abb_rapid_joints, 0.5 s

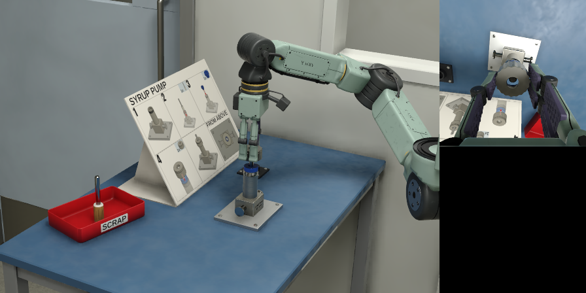R joints 54 109 -67 101 -65 108 -134, 670 10 174, 0 0 -100, -16 99 0, 48. Torso joints 565. Camera -19 1483 852, 43 -82 -38, -88 -47 2
MoveAbsJ [53.6,109.5,-66.6,101.0,-65.3,107.7,-134.2], vmax, fine, tool0;
g_MoveTo 47.8;
Set_torso [564.9];

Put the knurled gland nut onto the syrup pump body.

MoveAbsJ [53.8,107.9,-67.5,102.6,-66.6,106.8,-137.2], vmax, fine, tool0;
g_MoveTo 38.9;
